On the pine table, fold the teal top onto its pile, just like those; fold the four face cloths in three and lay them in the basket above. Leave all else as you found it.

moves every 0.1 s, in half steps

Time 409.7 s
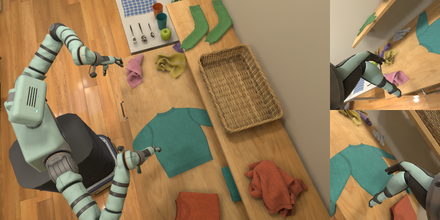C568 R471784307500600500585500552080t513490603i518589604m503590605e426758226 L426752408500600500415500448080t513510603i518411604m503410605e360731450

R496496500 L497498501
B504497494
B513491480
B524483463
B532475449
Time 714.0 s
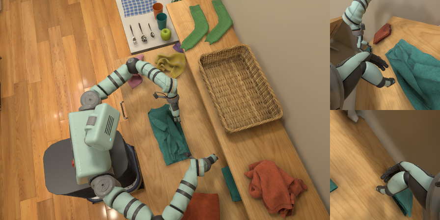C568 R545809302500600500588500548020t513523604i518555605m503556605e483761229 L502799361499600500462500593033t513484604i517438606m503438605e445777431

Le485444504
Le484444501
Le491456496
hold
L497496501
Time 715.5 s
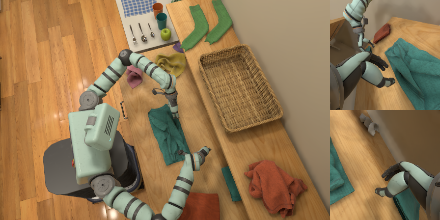C568 R536808312500600500575500566033t513517604i518562605m503562605e484761231 L500800367500600498463502593033t513484604i517438606m503438605e437767436

R458494538502474501500e508496517 L491504520498500499500
R455494541500474500500 L490506522498500499500
R454494543500472500500 L492504523498500499500
R451494544500470500500 L492506523498500499500
R449496543500470500500 L491508520498502499500
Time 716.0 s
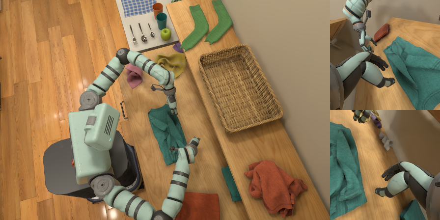C568 R524807324500600500555500583033t513517604i518562605m503562605e486760235 L499802373501600496463504593033t513484604i517438606m503438605e433769440

R447496544502470501500 L492508518496502498500
R446498546500470500500 L493508519
R444498545499468502500 L493506519498500499500
R440498545499466502500 L493508521498500499500
R437500546497466501500 L492510518498502499500
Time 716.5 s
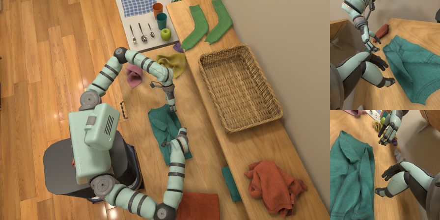C568 R509807336500600499528501596033t513517604i518562605m503562605e489761242 L497805379502600493464507593033t513484604i517438606m503438605e429772443

R435500545496466500500 L492510518498502499500
R435500545495466502500 L493510519e490506507
R437502546495468502500 L492512516498500499500e490506507
R440502545496470500500 L494512513496500498500e493510506
R440502545496472500500 L494512513
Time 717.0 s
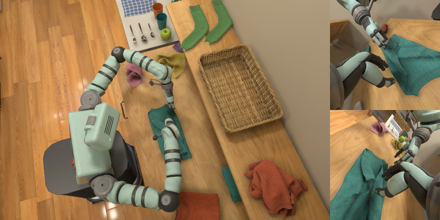C568 R494808348500600494500506600033t513517604i518562605m503562605e493761255 L496809383502600491465509593033t513484604i517438606m503438605e425774445

R444502545496474500500 L495512511498502499500
R448504546497478501500e505500562 L497514507
R452508546498482499500e503504561 L497514505498500499500
R455510545498484499500e502510558 L496516505
R459514545498486499500 L497516503
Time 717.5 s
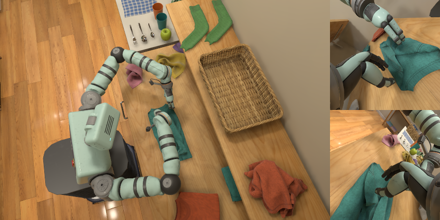C568 R479811362502600490477510597033t513517604i518562605m503562605e494761272 L495814386503599489466511593033t513484604i517438606m503438605e424776447

R460520543498488499500 L497518503
R464524541498490499500 L497518501498500499500
R468524540500492500500 L497516501
R471524539500492500500 L498516499
R473520534500492500500 L498514499
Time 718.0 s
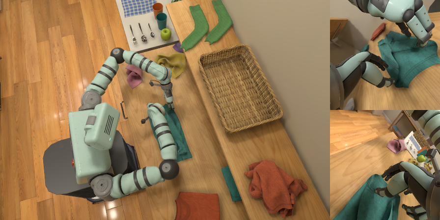C568 R470817374503599489468512594033t513517604i518562605m503562605e493765287 L495819387503599488466512593033t513484604i517438606m503438605e423779448

R483510518501496498500 L496508498
R494502504
hold
hold
hold
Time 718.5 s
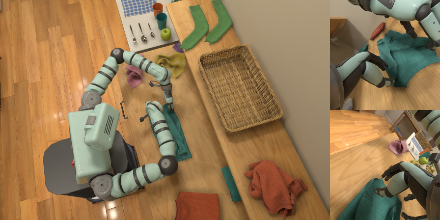C568 R468820377504599489466512593033t513517604i518562605m503562605e492766291 L495821387503599488466512593033t513484604i517438606m503438605e423780448

hold
R499496497 L500498496
R500496496
L500496496
hold
hold
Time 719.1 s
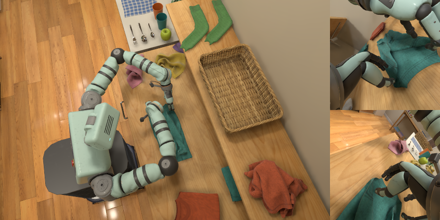C568 R468820377504599489466512593033t513517604i518562605m503562605e492766290 L495821387503599488466512593033t513484604i517438606m503438605e423780447

R499508497 L499506497
R499522497 L497516497
R499528497 L496522498
R499528497 L496522498
R499522497 L499520497
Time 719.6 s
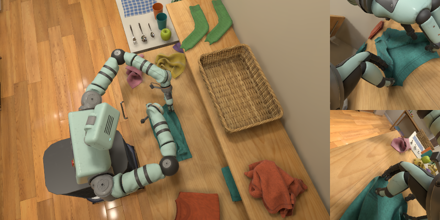C568 R468826377504599489466512593033t513517604i518562605m503562605e493770291 L495826387503599488466512593033t513484604i517438606m503438605e423782448

R499518497 L499516497
R499514497 L499512497
R499508497 L499506497
L498504499
L498504499
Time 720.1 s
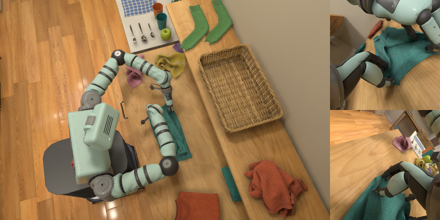C568 R468829377504599489466512593032t513517604i518562605m503561605e493772291 L495829387503599488466512593033t513483604i517438606m503438605e423784448

Rm500501501 L499504497
hold
Rm500502501
Rt500503500i500498500m500498500 Lt500499501i500504500m500502500
R500502496t500505500i500496500m500496500 L500504496t500496500i500506500m500505500
R502502492 L501504494i500506500
R502502490t500504500i500496500m500496500 L502504492t500495500i500506500m500505500
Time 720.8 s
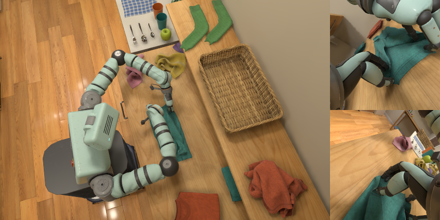C568 R468829377504599489466512593025t512520604i518559605m503558605e494772290 L495829386503599489466512593027t512482604i517443606m503441605e424784447

R502502490t500504500i500496500m500496500 L502504490i500506500m500505500
R502502490t500504500 L502504490t500496500i500506499m500505500
R502502492t500504500i500496500m500496501 L502504492t500496500i500507499m500505500
R502500492t500504500 L502504492t501496500i500506500m500505500
R502500490t500504500i500496500m500496500 L502504492t501496500m500505500
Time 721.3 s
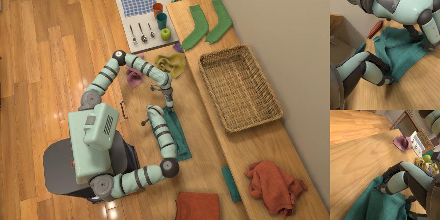C568 R469829375504599489466512593014t512526604i518553605m503552605e494772289 L496829384503599489466512593015t512478604i517452606m504449605e425784447

R502502490t500504500i500496500m500495500 L502504492t501495500i500505500m500505500
R502502492t500504500i500496500m500495500 L502504492t500495500i500506499m500505500
R502500492t500504500i500496500m500495500 L502504492t500495500i500506499m500505500
R504502491t501504500i500495500m500495500 L502504492t500494500i500506499m500505500
Rt501505500i500495500m500494500 Lt500494500m500506500
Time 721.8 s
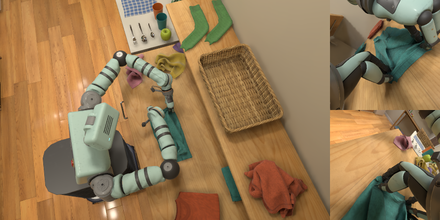C568 R469829374504599489466512593004t512530605i518548606m503547606e494772287 L496829383504599488466512593004t513474605i518458605m504455606e426784446

R500502496t501505500i500494500m500494500 L499504497t500498500i500504499m500506500
Rt500506499i500493499m500494499 Lm500506499
Rt500502499i500492498m500493499 Lt501490497i499504498m500503498
Rt500504499i500495499m500496499 Lt502481494i499509496m501505496
Rt501513496i499492497m501496498 Lt503474490i498513493m501507495
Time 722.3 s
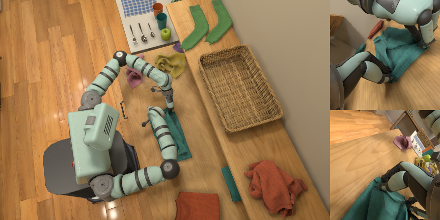C568 R469829374504599489466512593001t512529606i518544606m503541606e494772287 L496829383504599488466512593001t513473605i519461604m504458605e426784446

Rt502522492i498488495m501495496 Lt503473490i498514493
R500502496t503527488i498484492m501492495 Lm500507497
hold
Rt504526489
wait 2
R500492496e500492500 L499494497
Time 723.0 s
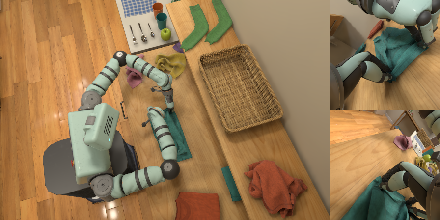C568 R469829373504599489466512593000t512532605i517544606m503541605e494772287 L496828383503599488466512593000t512472605i517459605m504459605e426784446

R501482494 L500484496e505490498
R499474493 L501476494
R499468493 L500470491
R497470492 L498470490
R499476493 L499474493
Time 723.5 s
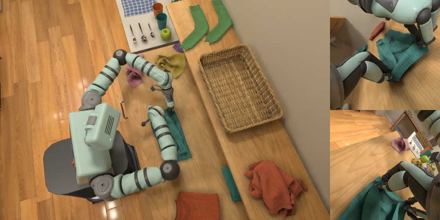C568 R470822372504599489466512593000t512532605i517544606m503541605e494767285 L496822381503599488466512593000t512471605i517459605m504459605e426781446

R500486496
hold
L498498499
hold
hold
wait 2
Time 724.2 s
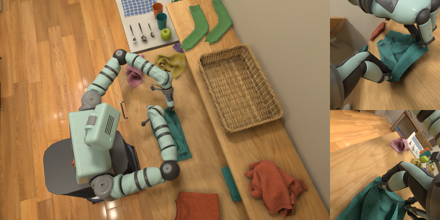C568 R470821372504599489466512593000t512532605i517544606m503541605e494767285 L496821381503599488466512593000t512471605i517459605m504459605e426780446

R499500497
hold
hold
hold
R500484491 L502484492
R502470486 L503470484
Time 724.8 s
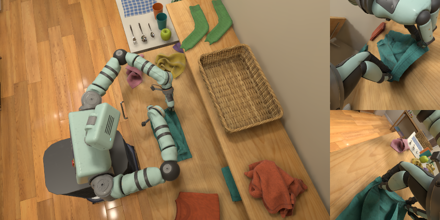C568 R470820371504599489466512593000t512532605i517544606m503541605e494766284 L497820381503599488466512593000t512471605i517459605m504459605e427780446

R504466482 L505466480
R503466479i499484493 L505464480
R506466477 L506466478
R507468475 L507468475
R509470471 L509470471
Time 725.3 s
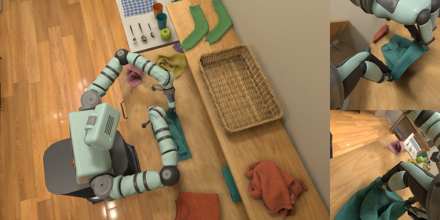C568 R472812366504599489466512593000t512532605i517544606m503541605e494762278 L499812376503599488466512593000t512471605i517459605m504459605e431776443

R511470467 L509470467
R510472463 L510472463
R510474458 L512474459e529486476
R514476456 L515474454e533486471
R515476454 L515476452e534490469
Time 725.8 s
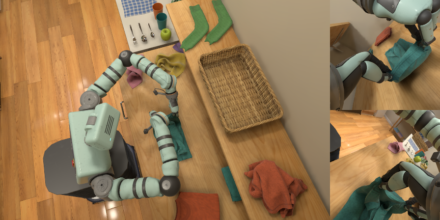C568 R475805356504599489466512593000t512532605i517544606m503541605e494759267 L502805365503599488466512593000t512471605i517459605m504459605e438772437

R516480450 L515482452e535494468
R516486450 L516484450e533494467
R516492450 L514490449
R516496450 L516496450
R516502450 L516502450
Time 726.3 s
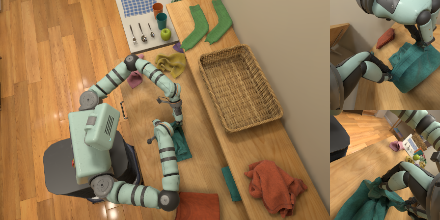C568 R480802342504599489466512593000t512532605i517544606m503541605e492759254 L507802352503599488466512593000t512471605i517459605m504459605e446770428

R516508450 L516508450
R515512452 L515512452
R516516455 L513514453
R516518457 L513518458
R512520459 L511520461
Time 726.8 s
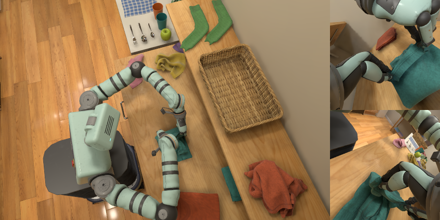C568 R485806331504599489466512593000t512532605i517544606m503541605e490764241 L511806340503599489466512593000t512471605i517459605m504459605e454772418

R510520465 L511520466
R509520471 L510520469e517510473
R507524475e492508479 L507524475
R506528477e493510481 L505528476
R505528480 L505528480
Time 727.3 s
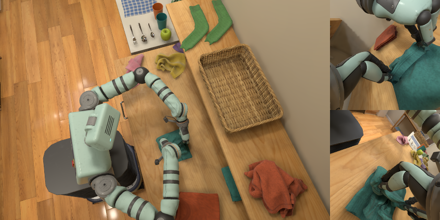C568 R488814321504599489466512593000t512532605i517544606m503541605e487767233 L515814330503599488466512593000t512471605i517459605m504459605e458775411

R505530480 L504530482
R503528484 L503530484
R501526487 L503526488
R501514494 L499514493
R498502499
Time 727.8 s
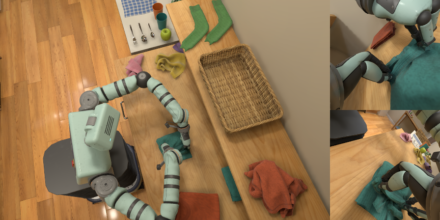C568 R490821317504599489466512593000t512532605i517544606m503541605e486770229 L516821326503599488466512593000t512471605i517459605m504459605e460779408

hold
hold
hold
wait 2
R498496504 L497498503
hold
